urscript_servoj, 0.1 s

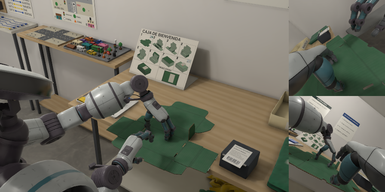R joints 30 10 -33 135 -40 -55 38, 633 -18 76, 76 2 -65, 65 1 76, 71, tips 21 12 154, 30 104 155, 6 104 155. L joints 85 21 -41 78 76 -86 -50, 814 32 22, 1 0 -100, -4 100 -1, 83, tips 21 -6 153, 30 -110 155, 6 -109 154. Torso joints 367. Base. Camera -97 -578 898, 68 51 -52, 60 -80 -1
servoj([0.5297, 0.1800, -0.5777, 2.3495, -0.6946, -0.9522, 0.6546]) # right
rq_move(103) # right
set_thumb([0.021, 0.012, 0.154]) # right
set_index([0.030, 0.104, 0.155]) # right
set_middle([0.006, 0.104, 0.155]) # right
servoj([1.4788, 0.3700, -0.7102, 1.3682, 1.3223, -1.4977, -0.8692]) # left
rq_move(76) # left
set_thumb([0.021, -0.006, 0.153]) # left
set_index([0.030, -0.110, 0.155]) # left
set_middle([0.006, -0.109, 0.154]) # left
set_torso([0.367])
set_base([0.000, 0.000, 0.0000])

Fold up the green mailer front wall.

servoj([0.4566, 0.2022, -0.6153, 2.2292, -1.0095, -0.7667, 0.9429]) # right
set_index([0.030, 0.103, 0.155]) # right
servoj([1.4679, 0.3692, -0.7139, 1.3551, 1.3197, -1.4897, -0.8828]) # left
rq_move(72) # left
set_index([0.030, -0.110, 0.154]) # left
set_middle([0.006, -0.112, 0.156]) # left
set_base([0.000, 0.000, 0.0002])
